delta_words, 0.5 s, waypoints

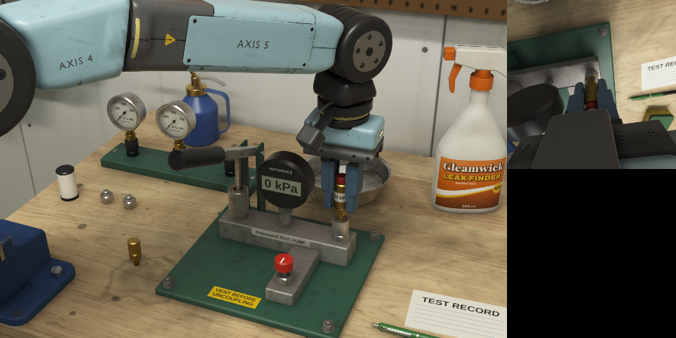R 104 509 802, 0 100 0, 92 0 -40, 20. Camera 619, -2 50 87, 100 3 0

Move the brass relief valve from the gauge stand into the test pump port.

R down 13 near 1 tipaway 0 close 20
